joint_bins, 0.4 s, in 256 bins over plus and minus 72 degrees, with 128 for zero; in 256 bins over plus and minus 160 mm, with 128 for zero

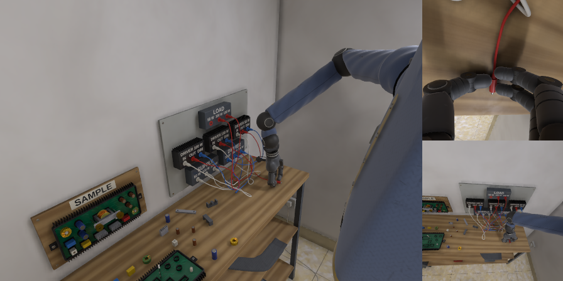R joints 90 60 -125 109 -68 -18 -141, 586 -511 6, -4 -22 -97, 17 -96 21, 4, tips 0 -13 159, 15 12 160, -15 16 160. Torso joints 831. Base. Camera 113 538 750, 60 -70 -40, -77 -63 -6

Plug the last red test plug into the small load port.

128 128 128 128 128 128 128 1 128 130 126 128 128 127 128 125 127 128 128 128 128
